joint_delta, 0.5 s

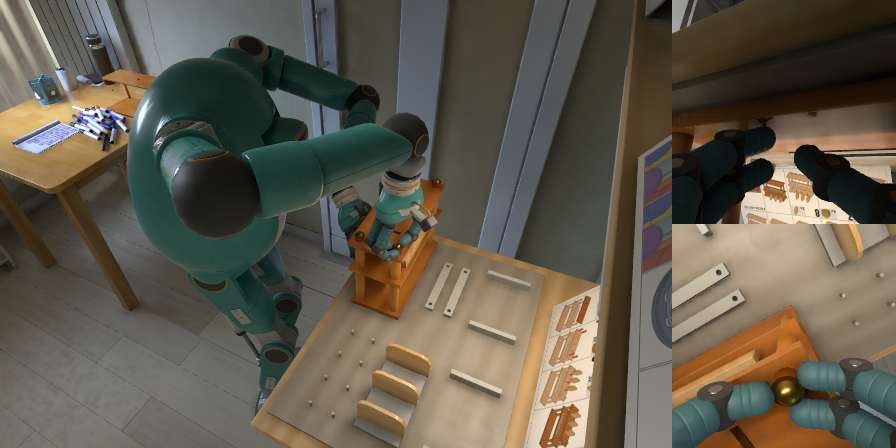R joints 116 88 -103 118 -71 78 10, 384 -298 188, 0 1 -100, -79 -61 -1, 10, tips 0 -14 129, 12 16 131, -12 10 130. L joints 74 20 -84 115 -164 62 160, 359 -185 43, 47 -64 -61, 80 59 0, 12, tips 0 15 145, 12 -14 147, -12 -14 147. Torso joints 483. Base. Camera 323 -867 753, -6 75 -66, 100 4 -5

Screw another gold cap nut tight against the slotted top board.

R526495464492506486980490t500511495i500487494m500492496 L498499497495499499499502t500500500i500498502m500500500 B500500500
